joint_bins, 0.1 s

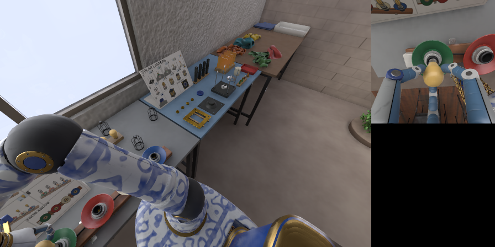R joints -29 35 31 99 -24 51 -164, 360 375 970, 2 0 -100, -58 -81 -1, 37, tips 0 -25 146, 23 13 146, -23 14 146. Torso joints 580. Base. Camera -12 90 1601, 40 -51 -76, -78 -62 0

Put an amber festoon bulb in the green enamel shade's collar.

127 130 127 128 127 127 129 39 128 128 128 128 128 128 128 128 128 128 128 128 128
